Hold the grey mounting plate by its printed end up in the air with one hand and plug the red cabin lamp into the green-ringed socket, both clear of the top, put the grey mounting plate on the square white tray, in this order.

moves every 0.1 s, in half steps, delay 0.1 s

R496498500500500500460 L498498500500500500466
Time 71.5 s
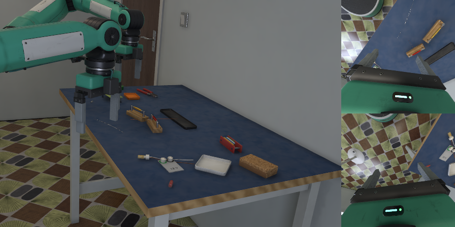C518 R466580455499600500549501587110e399536391 L469578575500600500550500587110e398510634

R499500508504500498460 L501500492500502500500
R501504522511500495460 L508506481500504500500
R506512549523502493460 L523516462500508500500
R513518578538502488464 L539524442500514500500
R514520584540502489500 L542528436500516500500
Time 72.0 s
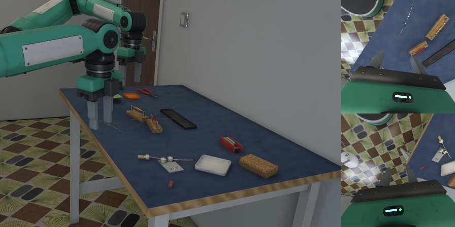C518 R467582462503599511550489586030e399539391 L472581570500600500553500585076e404513634

R512514570535502490500 L535524444500514500500
R507510557529502489500 L525516455500510498500e564570489
R506508555527502489500 L521514460498508498500e550536482
R509510559529502489500 L525518457498510498500e545470461
R512512572536502488500 L537522446500512498500e549424441
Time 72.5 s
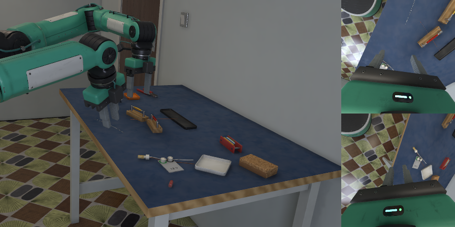C518 R471586480513591539549460578025e401552392 L482587557500600500562500578076e423528630

R513514580542502489500 L540524434500516500500e559424426
R515518592548502487500 L547528427498518500500
R520518605552502484500 L554534418498520498500
R519518609554502482500 L559538412498520498500
R516514603552504484500 L559538408498522498500
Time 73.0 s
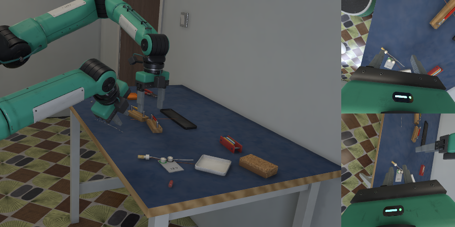C518 R476591504523567571543428554025e401571397 L494595538499600501573500568076e438511611

R513510580542504487500 L559536408498522498500
R508504555529502489500 L559536408498522498500
R503502529517500494500 L554540414498520498500
L549544421498518498500
L537550442498514498500
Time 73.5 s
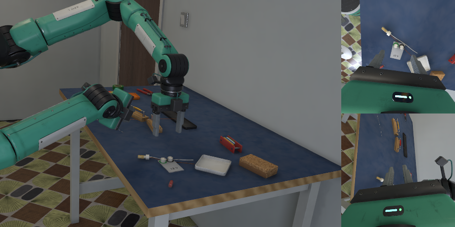C518 R479593520529542586537412531025e399590407 L510606515499600500585500553076e456510584

L523556462498510498500
L512550483
L505534493
L498516498
L496506500
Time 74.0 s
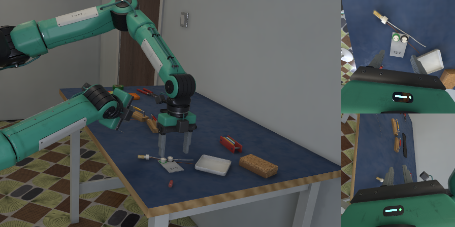C518 R479593520529542586537412531025e399590408 L515619508500600500588500548076e463517572

hold
hold
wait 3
R494496499 L496494500
hold
L496494500
